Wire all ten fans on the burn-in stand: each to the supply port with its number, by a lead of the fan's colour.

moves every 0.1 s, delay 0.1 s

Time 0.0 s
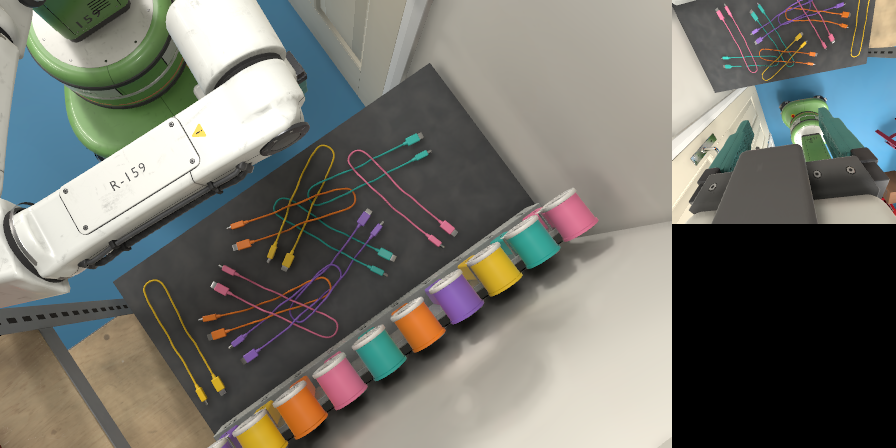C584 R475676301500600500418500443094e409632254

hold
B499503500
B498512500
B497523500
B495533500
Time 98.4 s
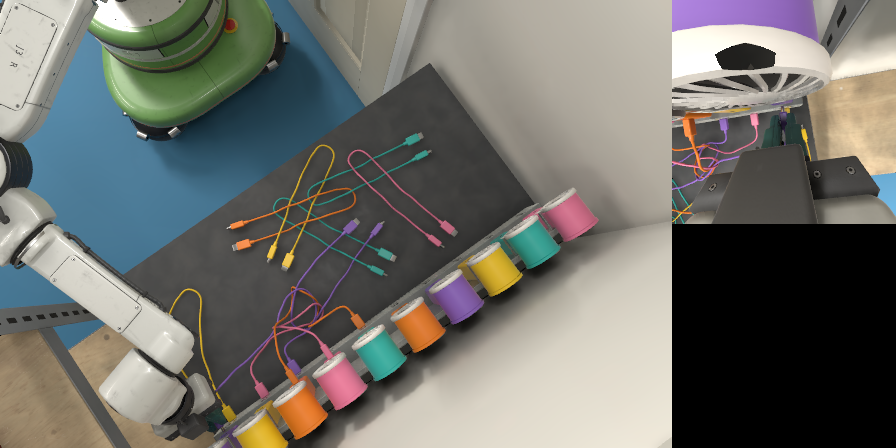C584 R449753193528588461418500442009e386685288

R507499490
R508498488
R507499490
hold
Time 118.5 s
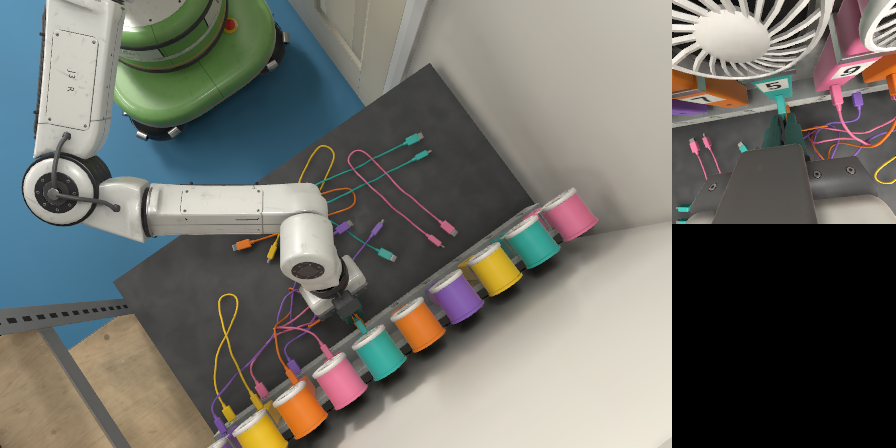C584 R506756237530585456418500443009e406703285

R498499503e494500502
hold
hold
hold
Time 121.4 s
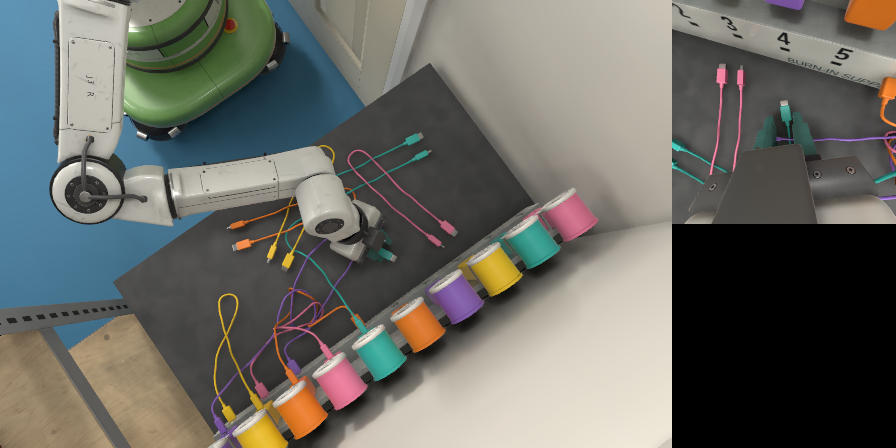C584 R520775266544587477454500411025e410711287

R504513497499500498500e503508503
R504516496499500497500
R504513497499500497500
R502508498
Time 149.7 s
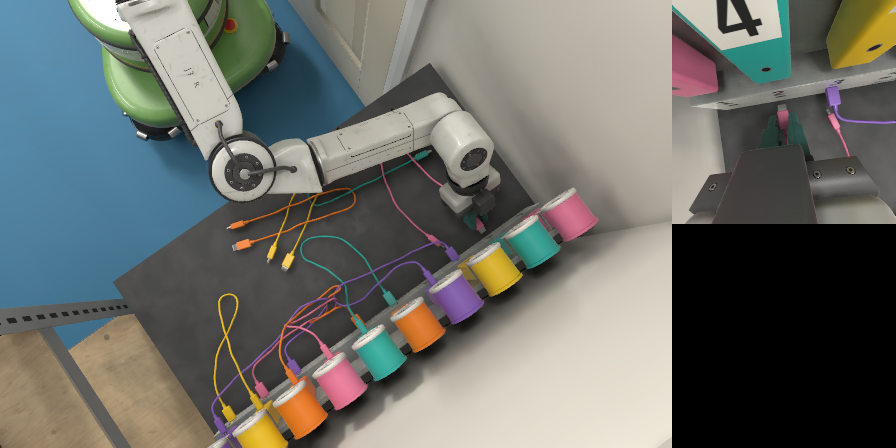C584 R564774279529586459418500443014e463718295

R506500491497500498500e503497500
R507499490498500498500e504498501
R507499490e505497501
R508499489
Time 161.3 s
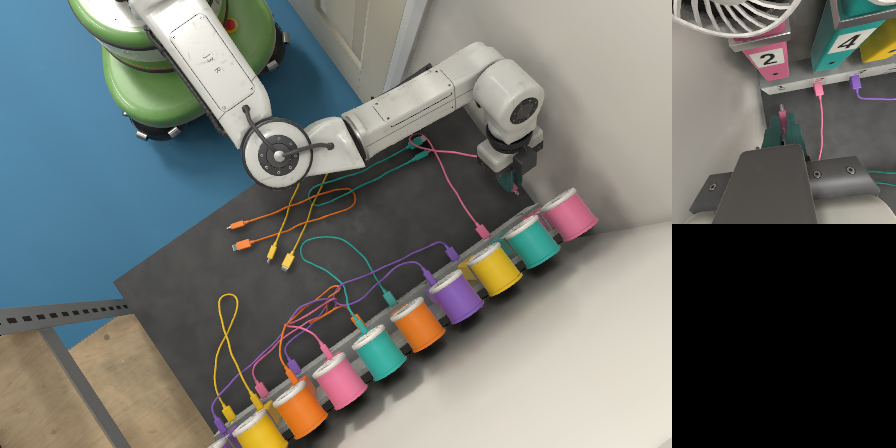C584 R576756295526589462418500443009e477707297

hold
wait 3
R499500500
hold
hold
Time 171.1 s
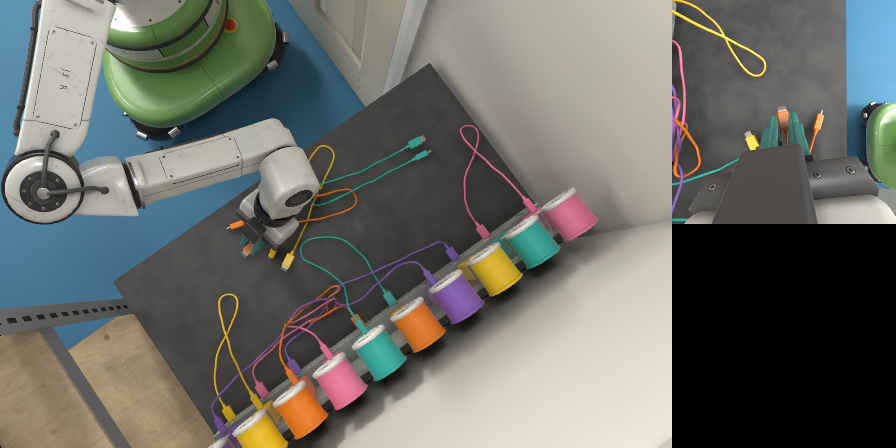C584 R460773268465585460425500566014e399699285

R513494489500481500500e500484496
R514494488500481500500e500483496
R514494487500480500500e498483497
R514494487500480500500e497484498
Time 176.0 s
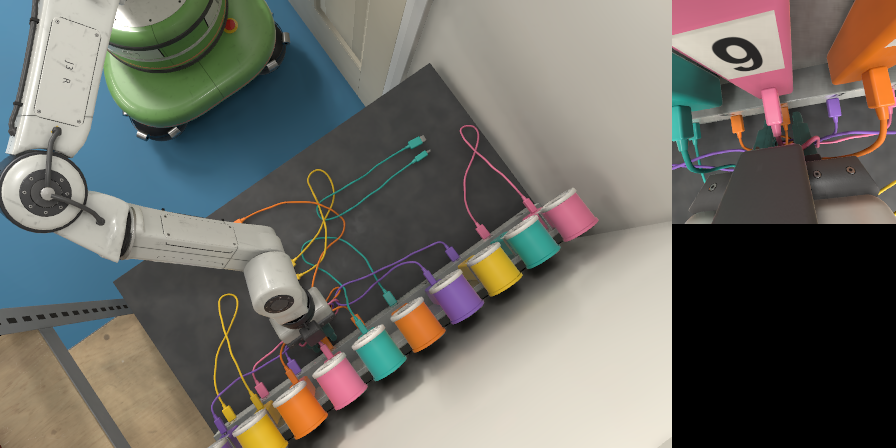C584 R492772225531585456418500443025e407681280

R482472531500498500500
R489471534499495500500e474476509
R501475536499491500500e486476506
R510485539500486500500
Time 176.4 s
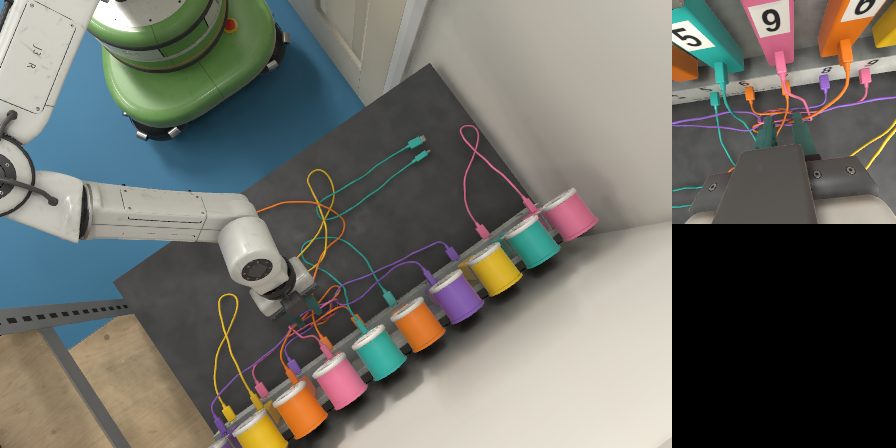C584 R487760239533584457421500438025e395672283

R514498543500483499500
R516508546500482499500
R518509545499481499500
R520509541499481499500e504508497
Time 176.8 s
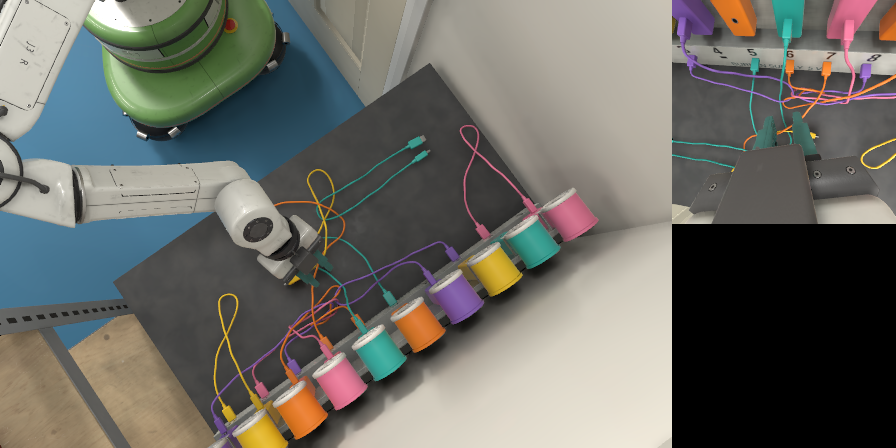C584 R493760257543584466439500421025e392670284

R521509538500482498500e509506496
R522508537500482498500
R522508537500481499500
R523508536500481499500
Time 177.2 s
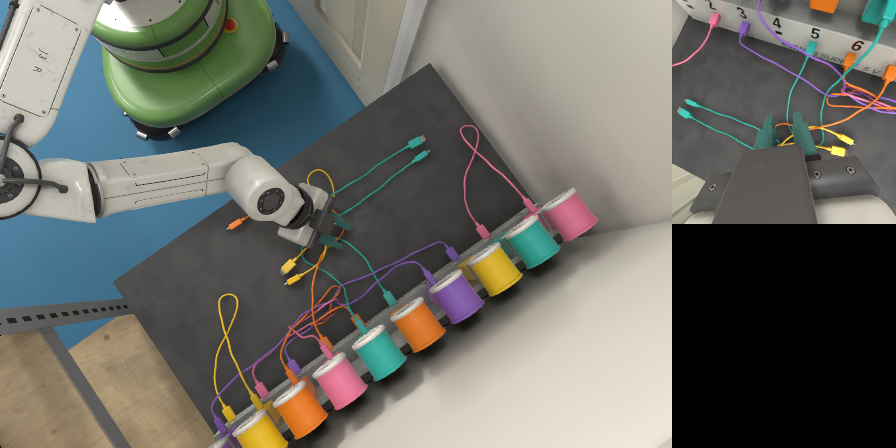C584 R502764274553582479463500407025e395674283

R523508537500482499500
R522508537500482499500
R521508537500482498500
R521508536500482498500e526504494
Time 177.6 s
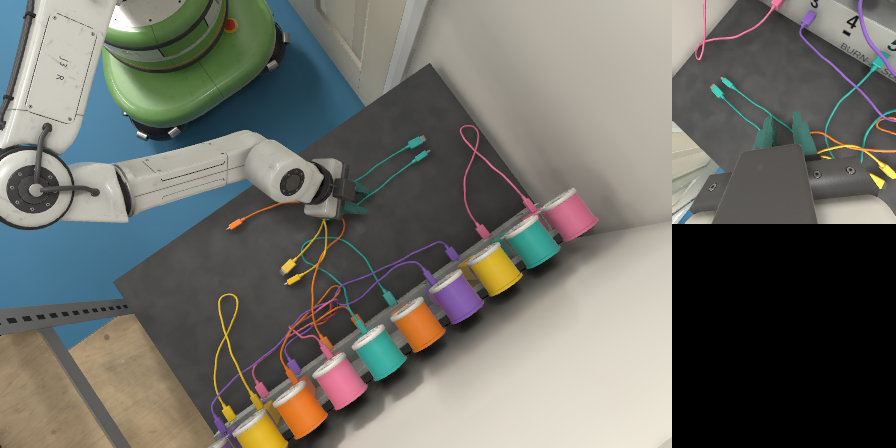C584 R512767290558581494490500401025e404677280

R522508536500481499500
R523508534500481499500
R524508531501482499500
R527507528501482499500
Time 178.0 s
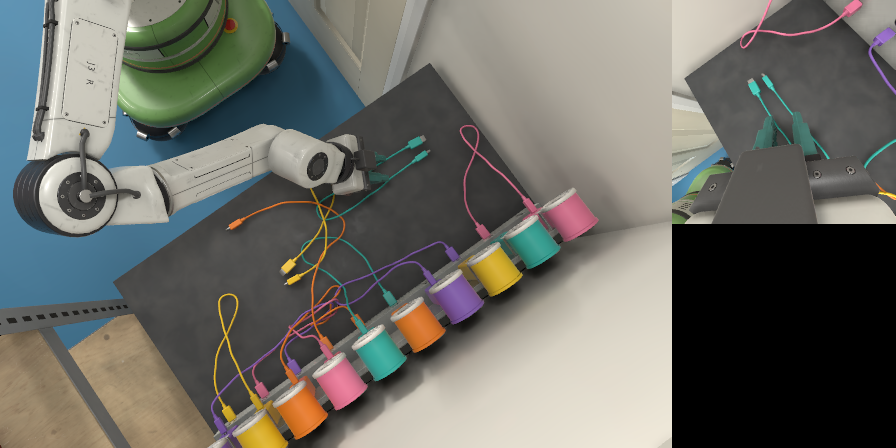C584 R521771305559580511518500402025e416678278

R529507526500482498500
R526507522500483498500
R522506518501486499500
R515503512500490500500
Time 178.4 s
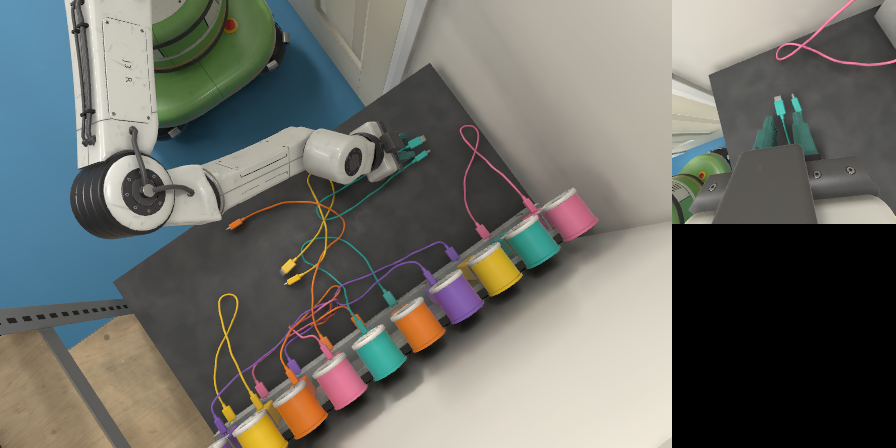C584 R533774315556579526542500409025e434677277

R506501506
hold
hold
R502506501501500499500
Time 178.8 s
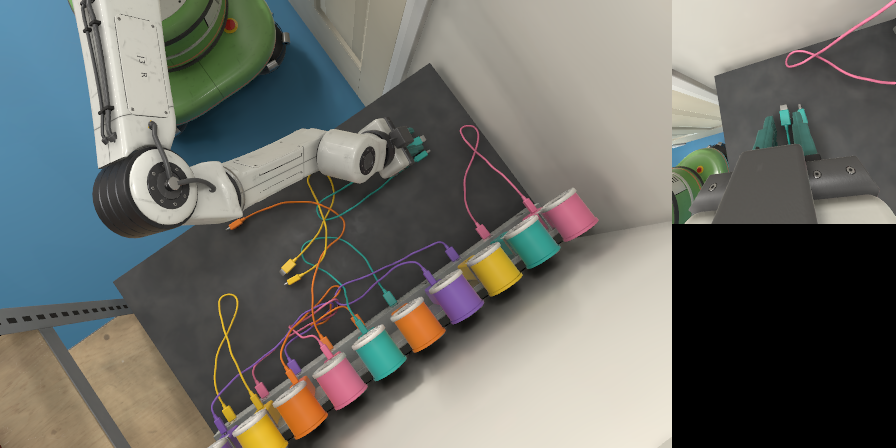C584 R536775318554579529548500412025e442675278

R503513502502500497500
R503516502502500497500
R503515502501500498500
R502509502
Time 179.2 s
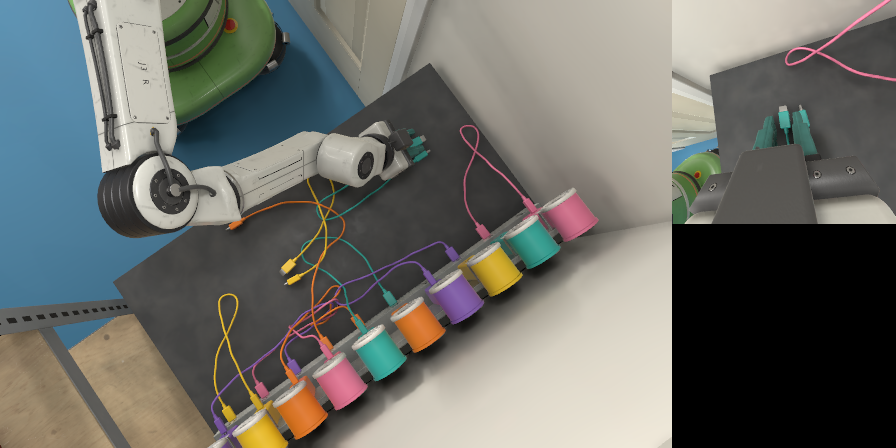C584 R537780319557576531548500412025e440682278

R501503500500500499500
hold
hold
R500499501500500500474
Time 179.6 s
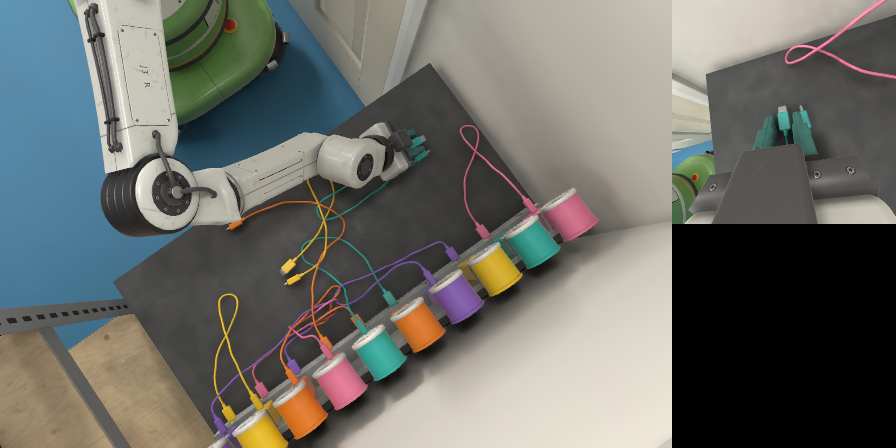C584 R538782319558575532548500412025e440686278

hold
hold
R499500500
hold
hold
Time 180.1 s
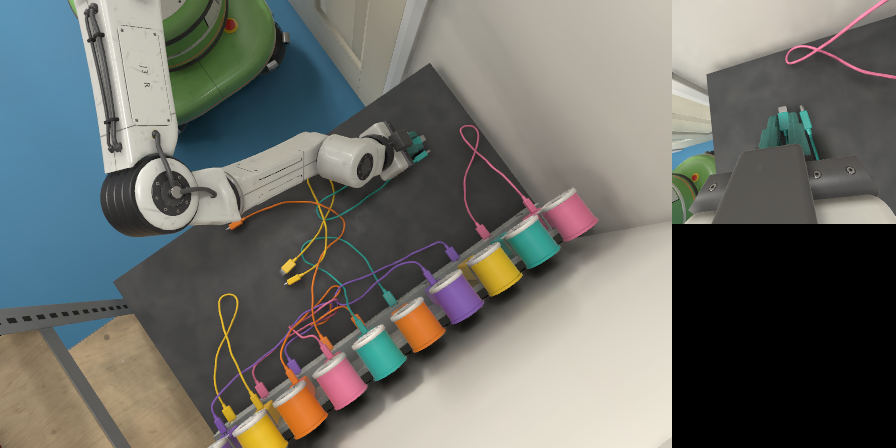C584 R537782319558575532548500412015e439686278

R500498499
R498487496500503500500
R496477491500506500500
R497480485500511501500
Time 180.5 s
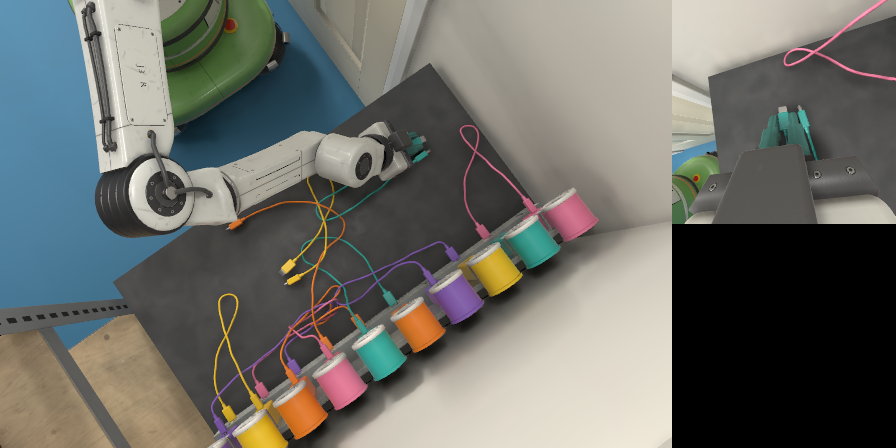C584 R537778318558575530545500411014e438685278

R500489481500515501500
R501495479500518500500
R501495479500518500500e482518502
R501495479499518500500e486515502
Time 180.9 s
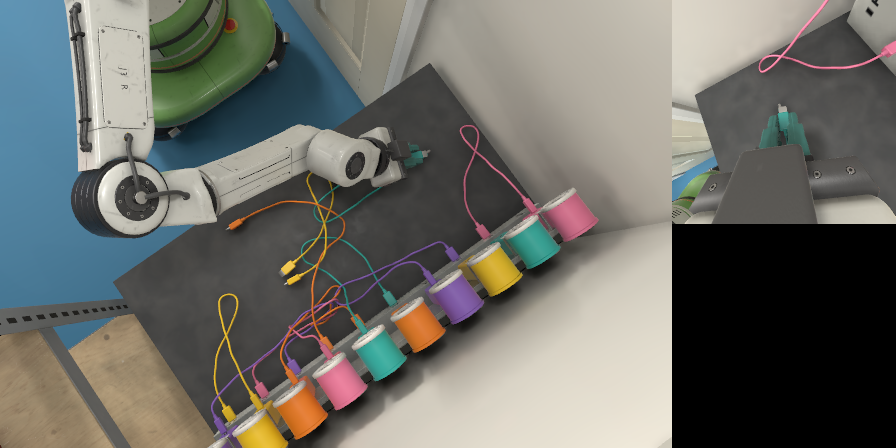C584 R537774309563576516524501403014e430686278

R501496478499518500500
R501496478500518500500
R501495479500518500500
R501496479500519501500
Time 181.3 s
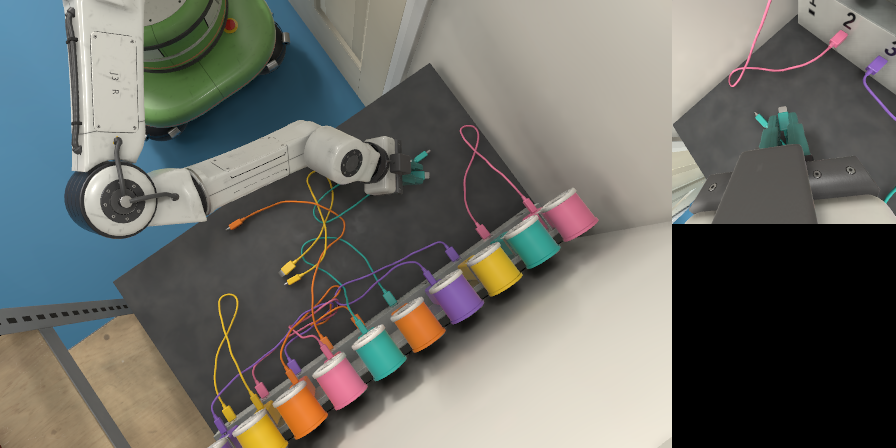C584 R537772300565576499497500400014e425692279

R500496479500519501500
R500496479500518500500
R500495479499518500500e502511503
R501495479500518500500e506508502
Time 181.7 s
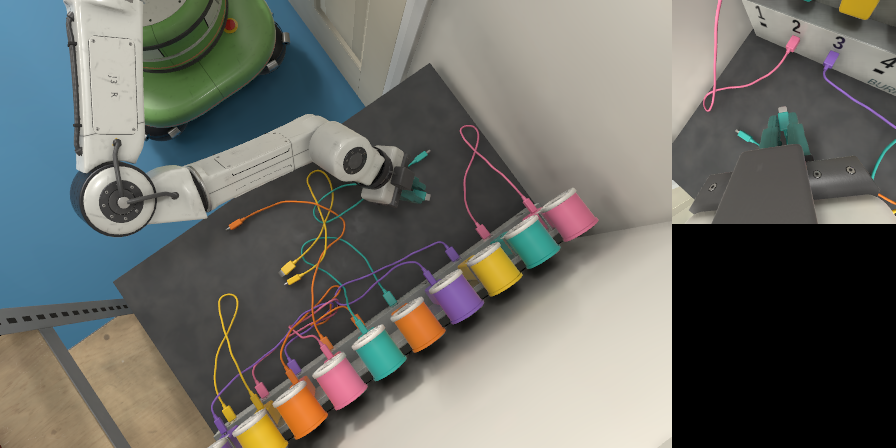C584 R537770291561577481470501405014e423698280

R500496479500518501500e507507502
R500496479500518501500e508508502
R500495479500518500500e509507502
R500496479500518500500e511507502
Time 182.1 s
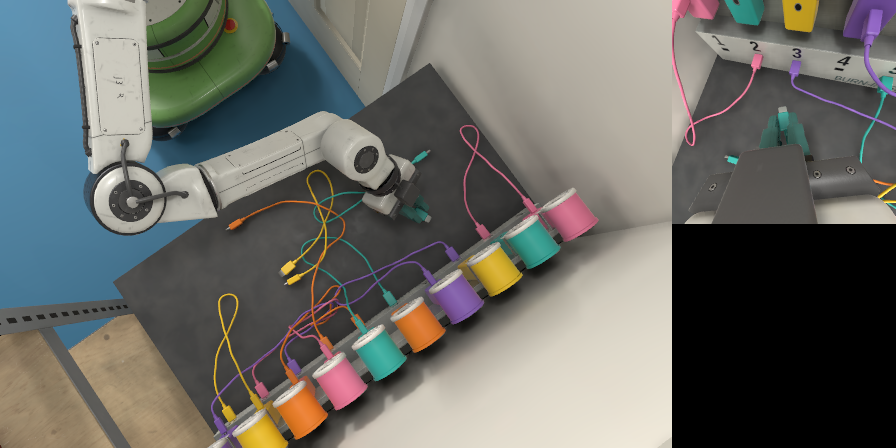C584 R537768281553577466446500416014e426702281

R500496480500518500500e512506502
R499496480500518501500e513506502
R499497479500518501500e513503501
R501509477500513500500
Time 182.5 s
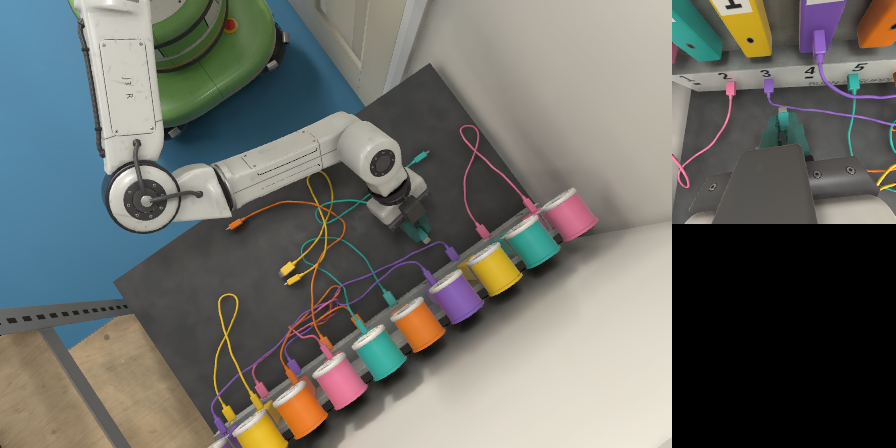C584 R537767272542578453425500434014e430704282

R501519474500508500500
R497517473500504500500
R492509474
R493503483
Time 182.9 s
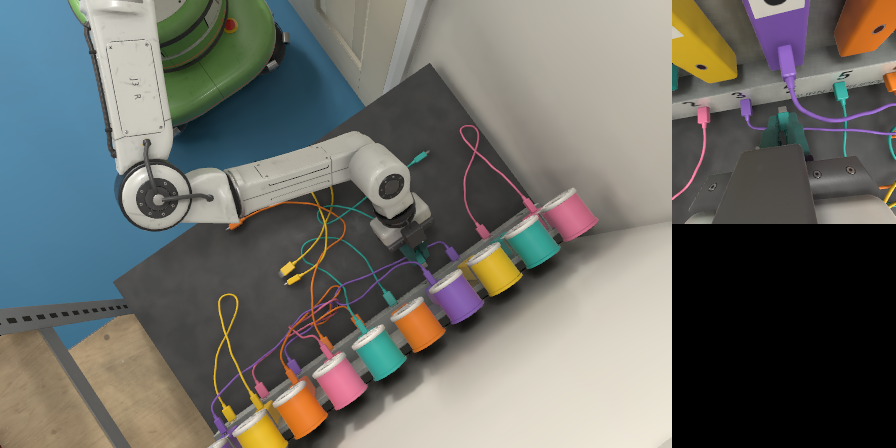C584 R536773261536578449418500443014e433708283

hold
hold
hold
R501499499496500497500e498502501
R502499497493500495500
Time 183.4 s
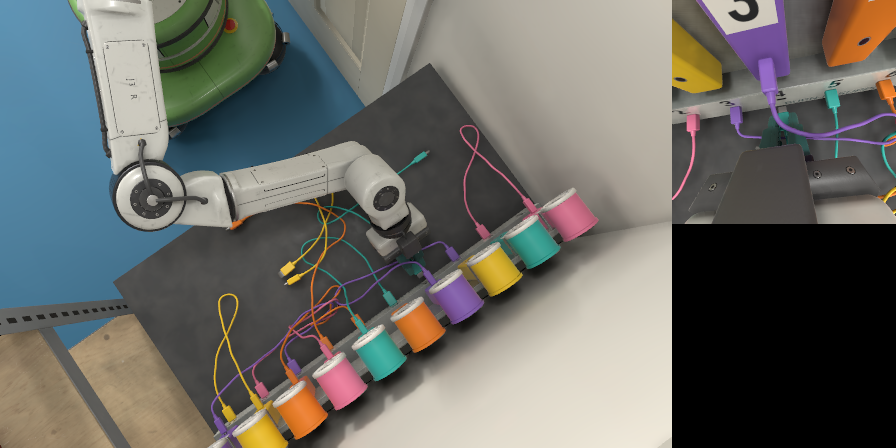C584 R535773258536578449418500442014e431708283

R503499495493500496500
R505499493496500497500
R506500492
R506500491
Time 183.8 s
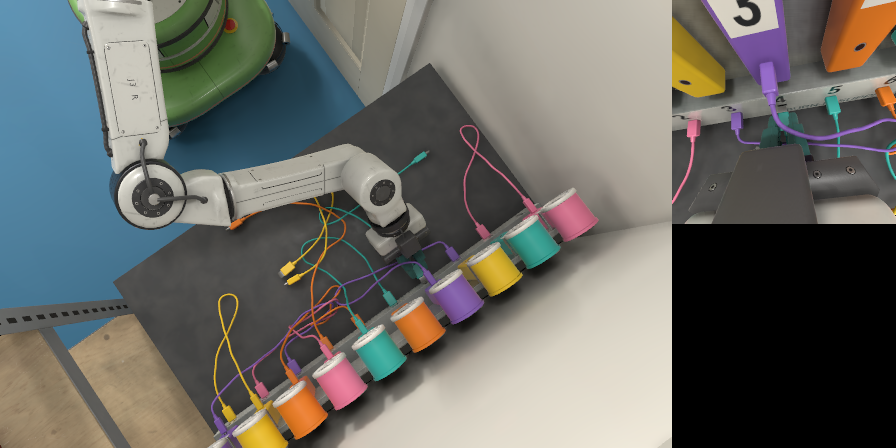C584 R537773256540571443418500443014e431710284

R507499490499500500500
R508499489
R506498490
hold
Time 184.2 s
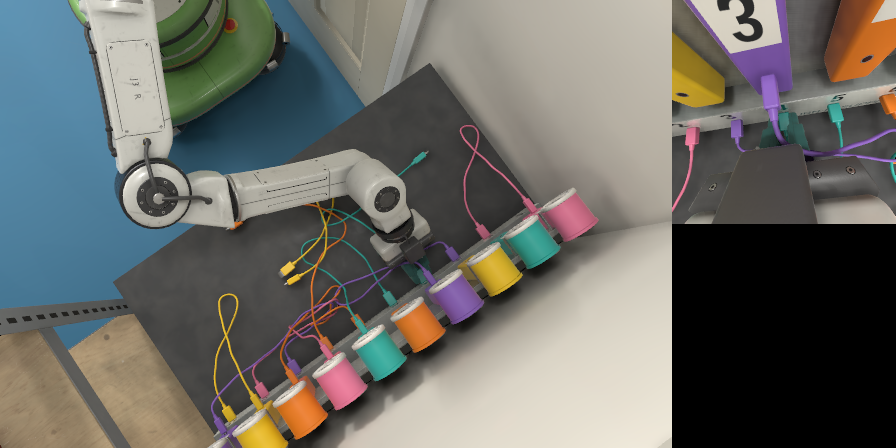C584 R538774254540572443418500443015e433710284

hold
R501499498
R499499502e496501500
R498499503e497500500
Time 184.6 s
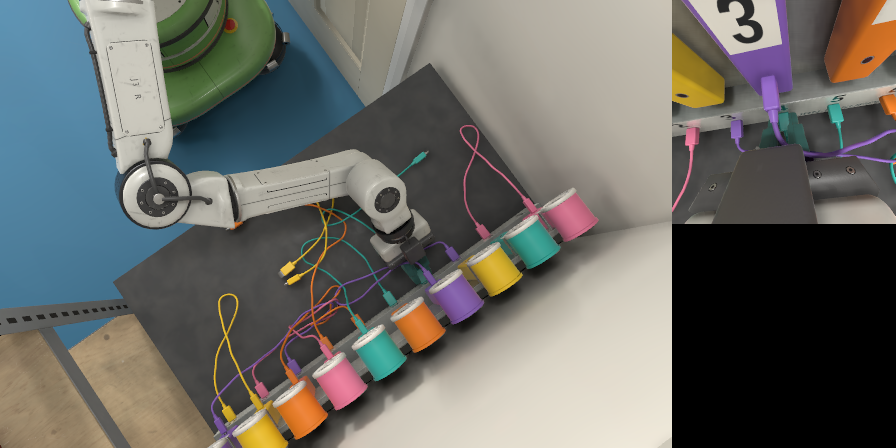C584 R538773254540571443418500443014e433710284

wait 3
R499499503501500500511
hold
hold
R498499503
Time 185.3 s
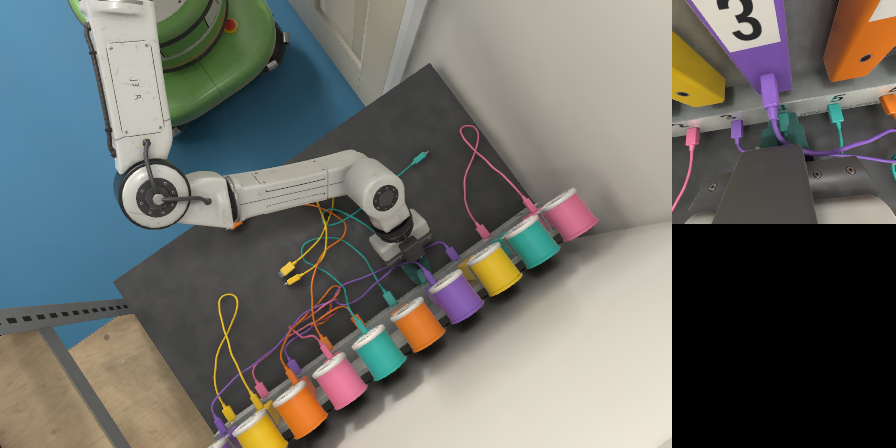C584 R538773254541571442418500443014e432710284

hold
hold
R498501503
R494504509
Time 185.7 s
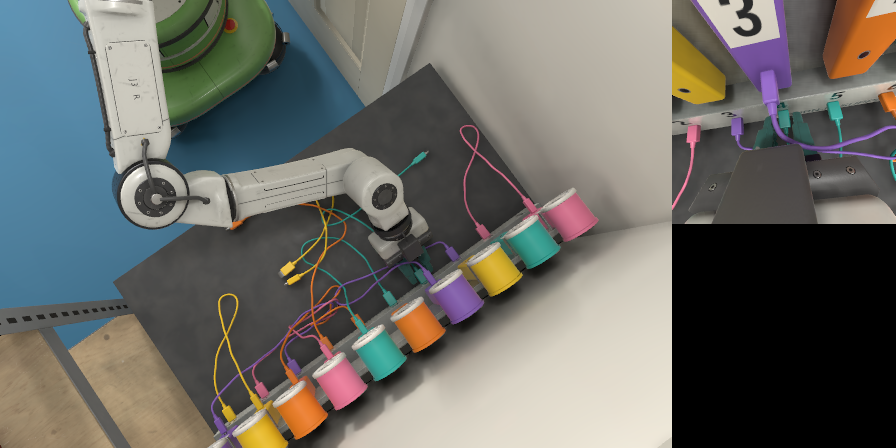C584 R538773255541571442418500442025e432710284

R491508512
R492510512
R494508509
R497504504
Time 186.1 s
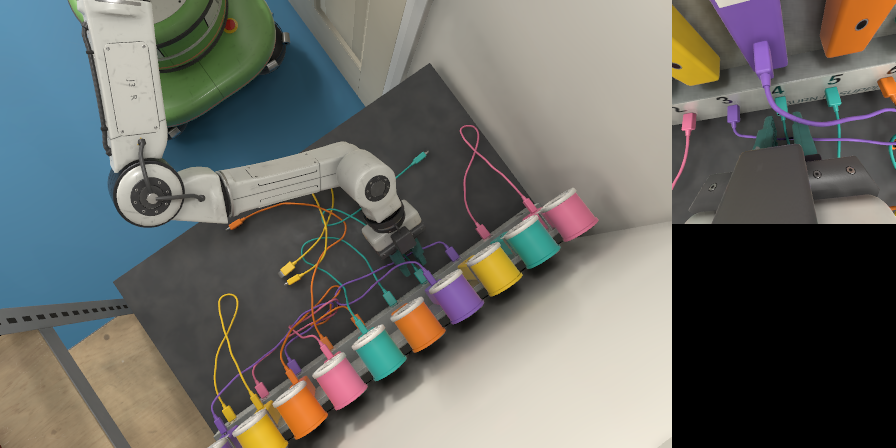C584 R535776258541571442418500442025e429713286

hold
R500500500
hold
R500499500500500500485
hold
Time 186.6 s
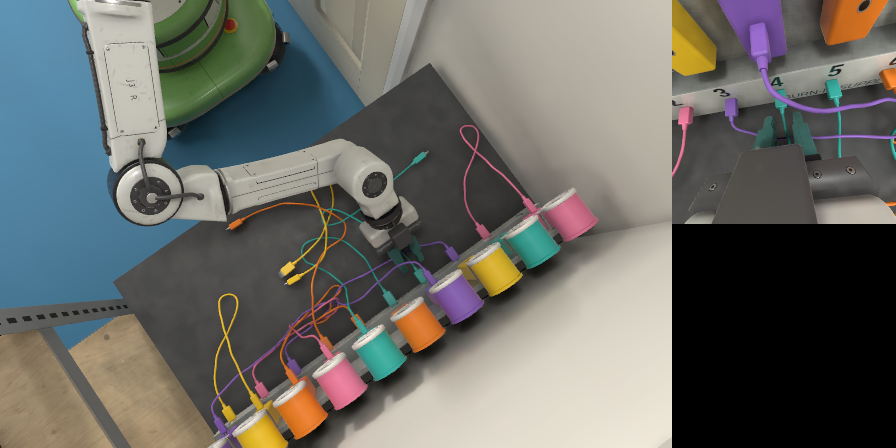C584 R534777260541571442418501443025e428715286

hold
hold
hold
hold
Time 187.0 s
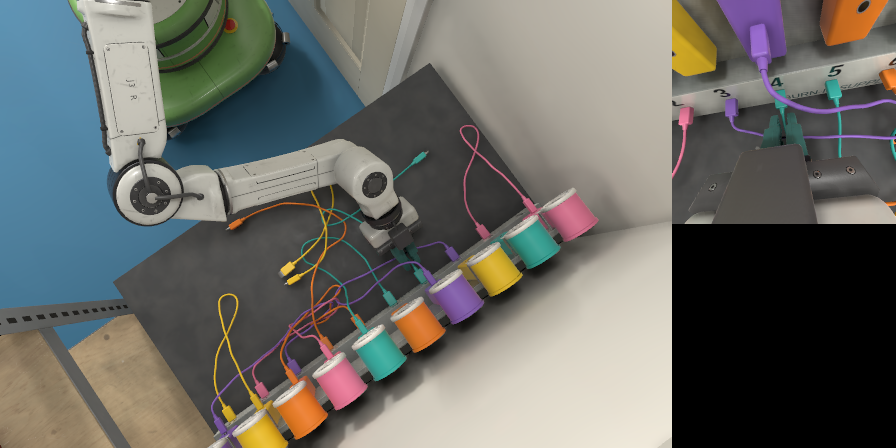C584 R534777260541571442418501443011e428714286

R501500499
R502500496
R504500494e505496498
R504499494
R504499494
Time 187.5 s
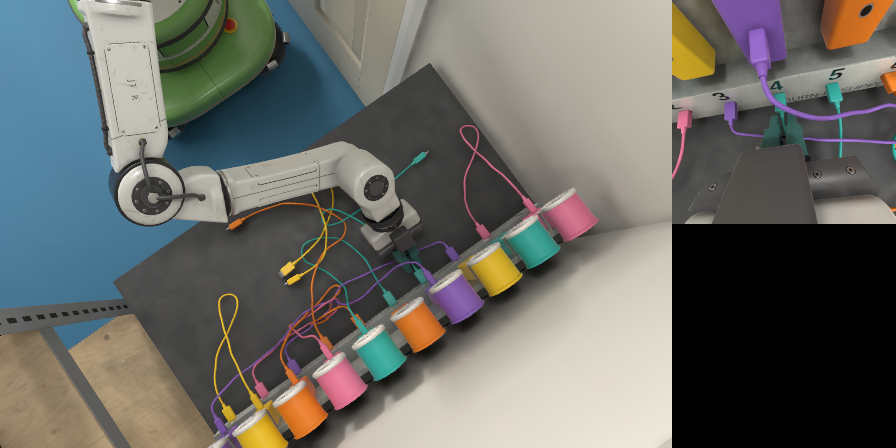C584 R535777259541571442418501443010e429714286

R505499492
R506498491499500500500
hold
hold
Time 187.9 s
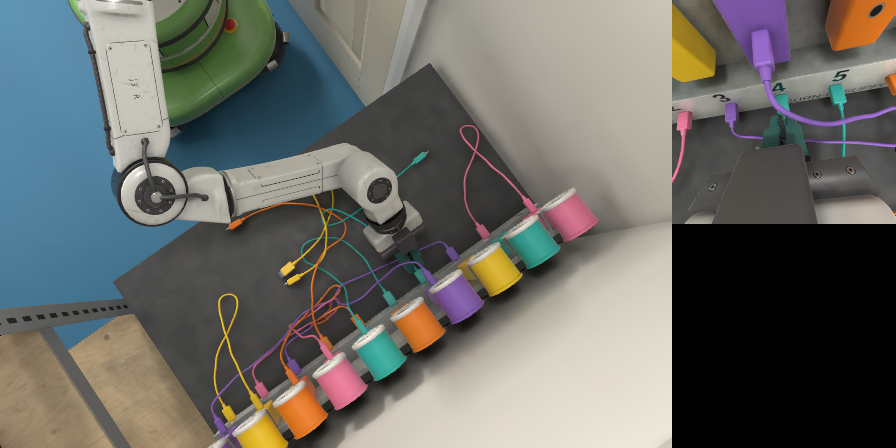C584 R536778258540572444418500442011e431713285

hold
R500498496
R497498501
R496499502
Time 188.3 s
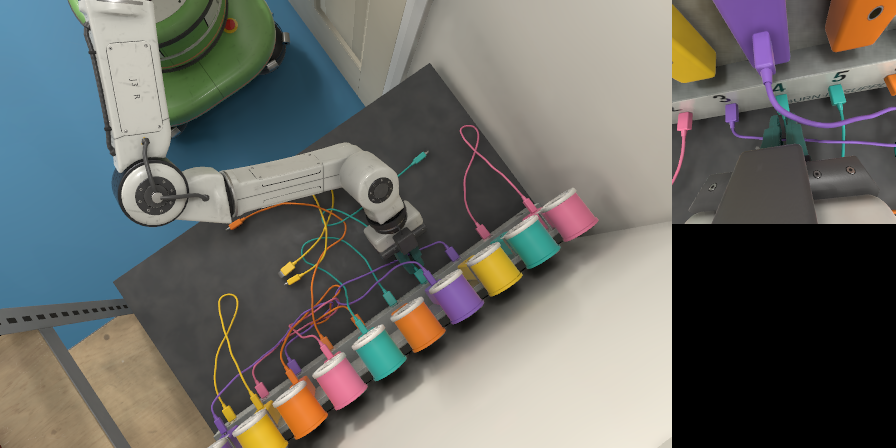C584 R536778258540572443418500443011e430713285

hold
hold
hold
hold
hold
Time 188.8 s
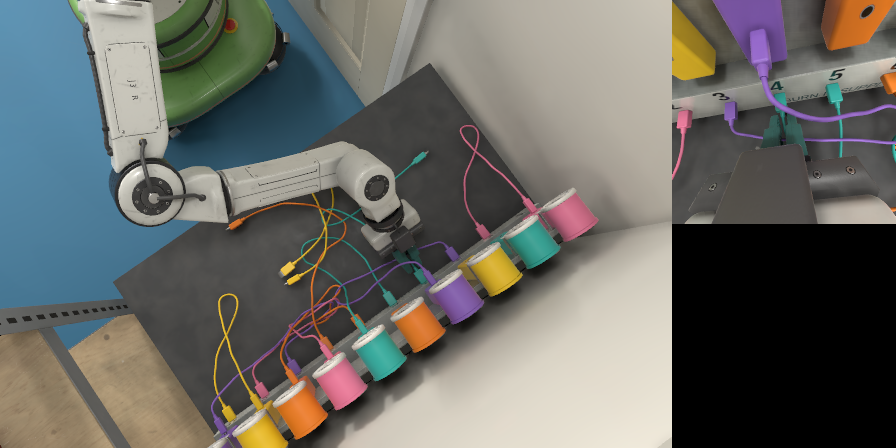C584 R535777259541571442418500442011e429714286

R499500501
hold
hold
hold
R500499500500500500510
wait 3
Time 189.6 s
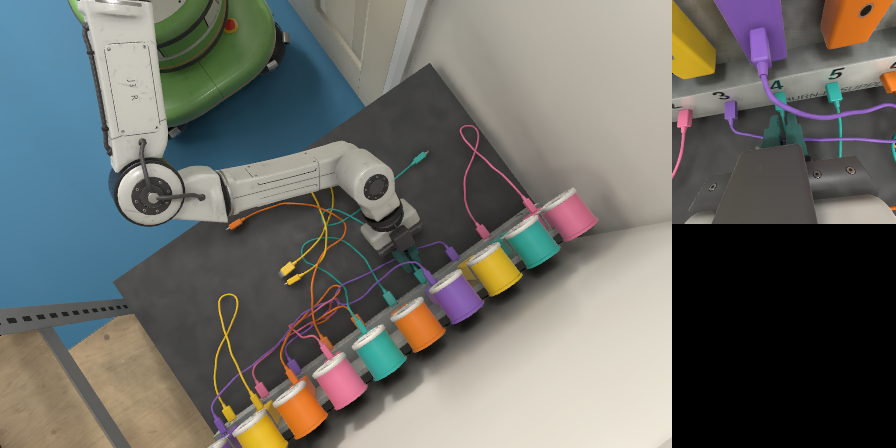C584 R535777259541571442418500442011e429714286

hold
hold
R496494506e497495498
R489484516e489492496
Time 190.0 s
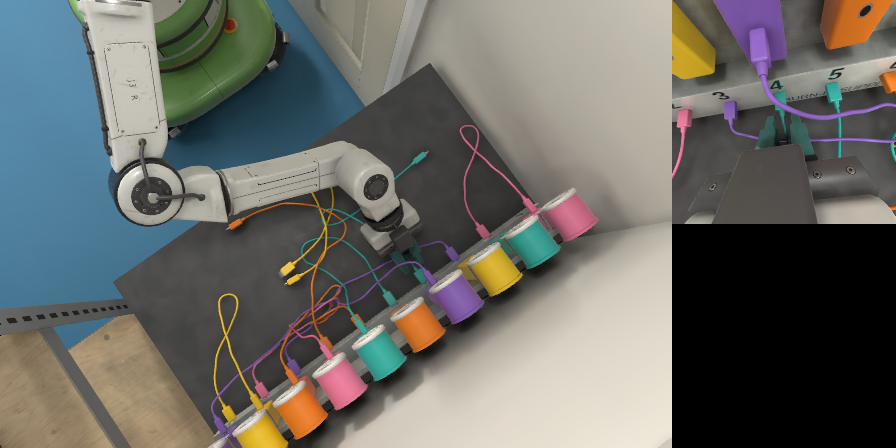C584 R534777259541571442418500442020e429714286

R480481524500502500500e484495498
R471486528501506501500e482502502
R467492522502512501500e485507505
R468498512502516501500e491511506
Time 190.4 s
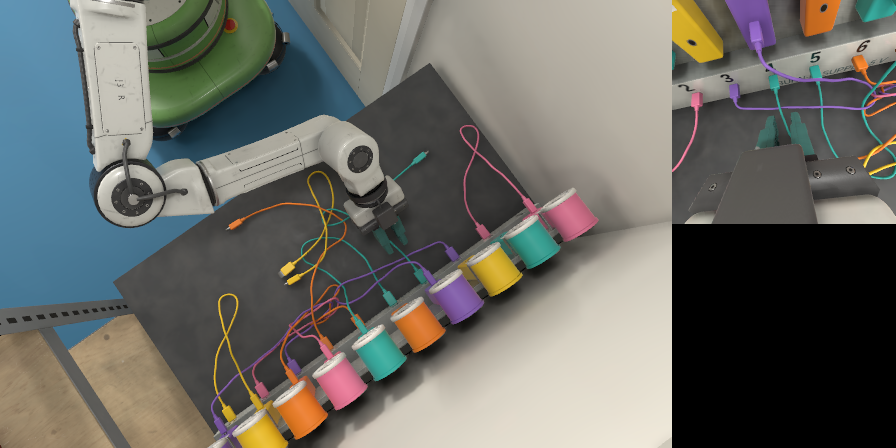C584 R524770269537572441415500448021e423713285

R470502506502519502500e495513506
R469503503503520502500e495514507
R469503503503520501500e494514508
R469502503503519501500
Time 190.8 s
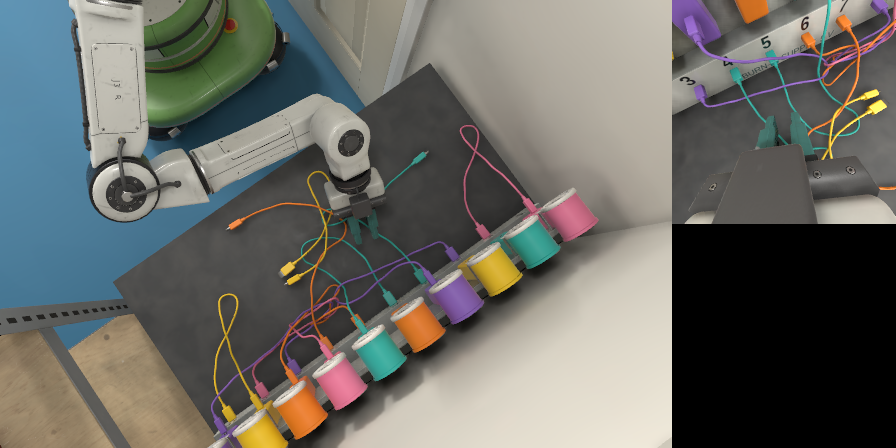C584 R513771272521574436405500469021e419718288

R470502504503519501500
R470502504503520500500
R469502504503520500500e492514511
R469502504503519500500e491512510
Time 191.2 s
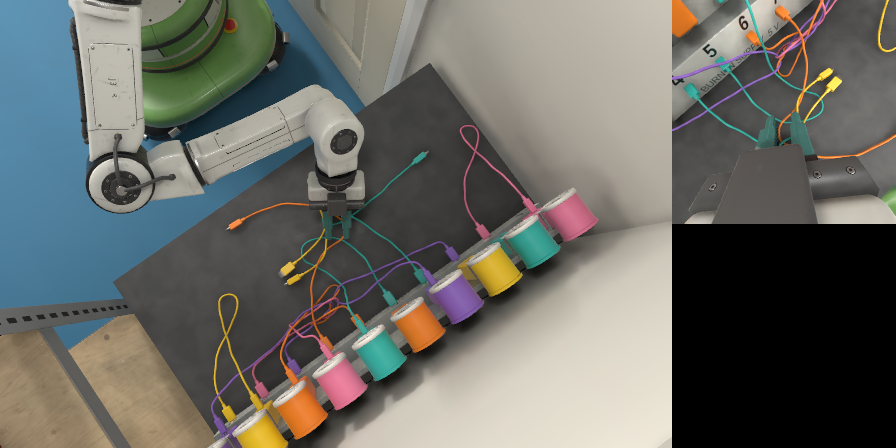C584 R498772273500578437400501501021e415724292

R469503504503519500500e490514511
R469503504503519500500e490515513
R469502505503519500500e490506507
R470502505503519499500e489486493
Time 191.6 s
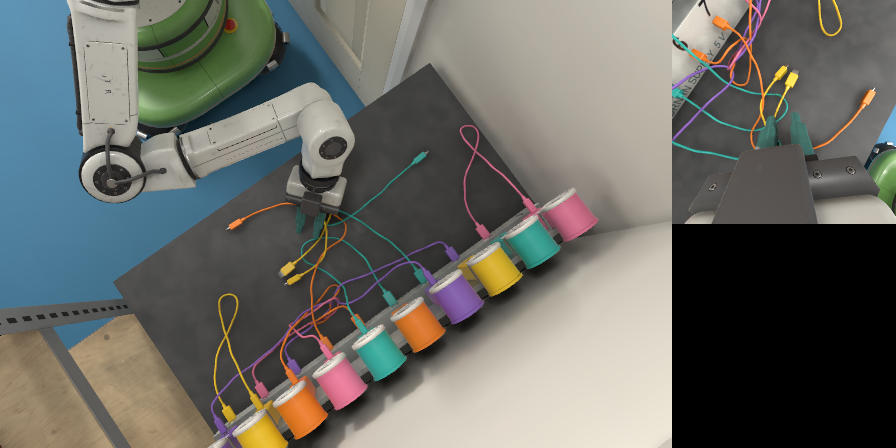C584 R484773275483581443404500529021e411730297

R470502505503519499500e488473485
R469501504503520499500e487473486
R469502505503519499500e485480492
R469502505502519498500e483486497
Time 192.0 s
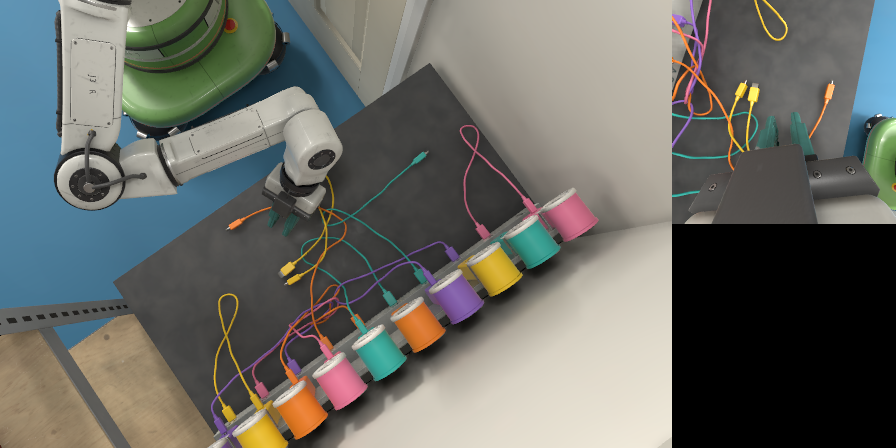C584 R471774277469583454417500555021e405722293

R469502505502519498500e481489501
R470502505503519498500e480493504
R473502506503518498500e480496506
R476502505502515498500e482498507
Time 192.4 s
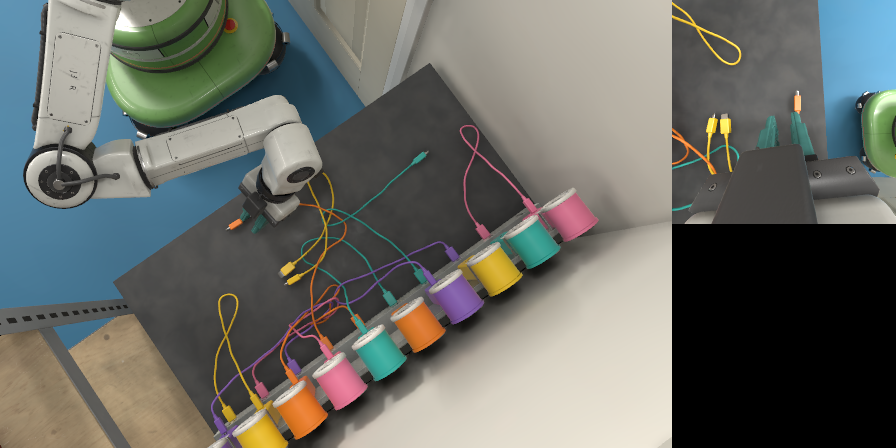C584 R458775279461586467436500576021e397717293

R484501503501510499500e488499505
R493500501e495500502
R499500500500501500500e499500500
hold
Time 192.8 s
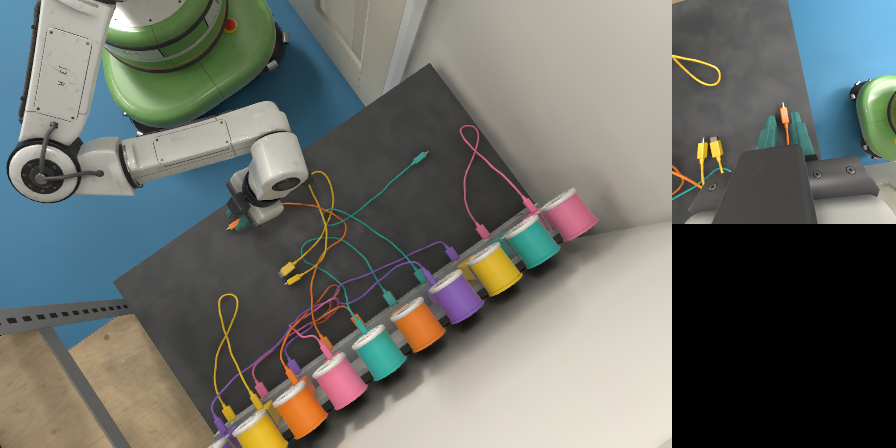C584 R452776280458587473445500584021e392716296

hold
R500499500
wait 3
R499506499
R497513498
R496516497
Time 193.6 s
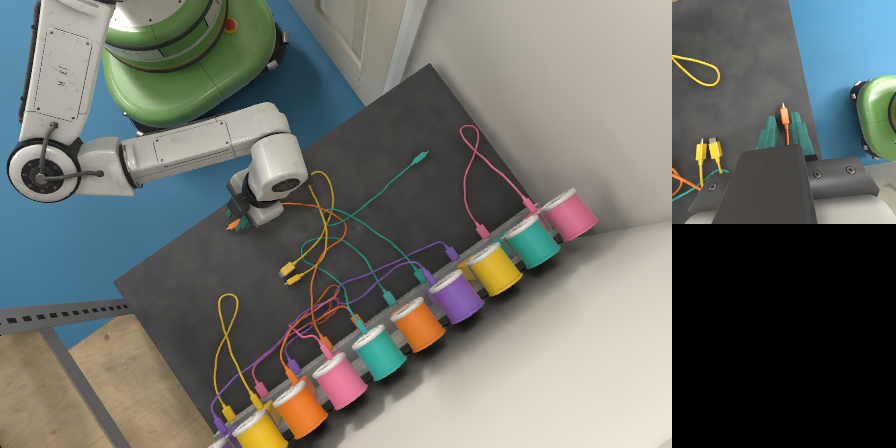C584 R452777280458587473445500584021e392717296

R496514498
R498509499
hold
hold
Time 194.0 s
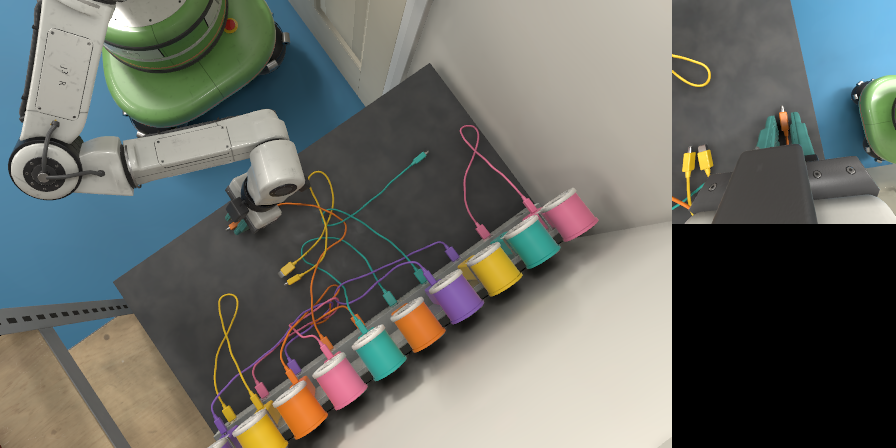C584 R451782279458587473446500584021e391718297

hold
R500499500500499500479
hold
R499500500500500500500
hold
R500500500
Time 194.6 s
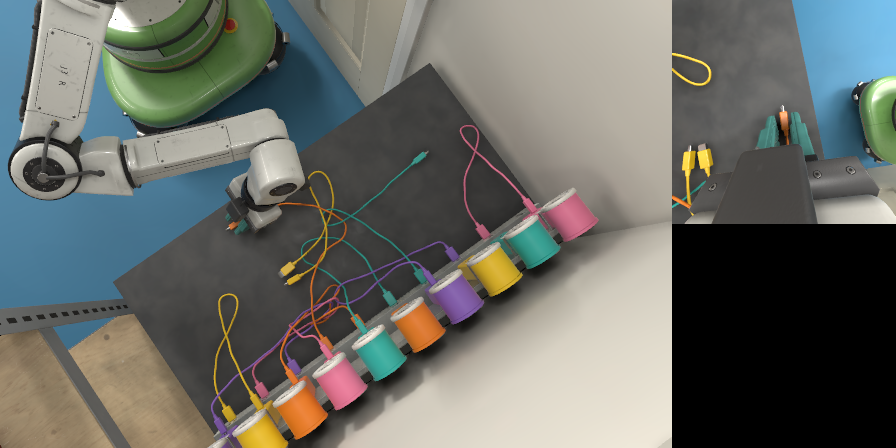C584 R451782279458587472445500583021e391718297

hold
hold
hold
R503492500500499500500e502495496
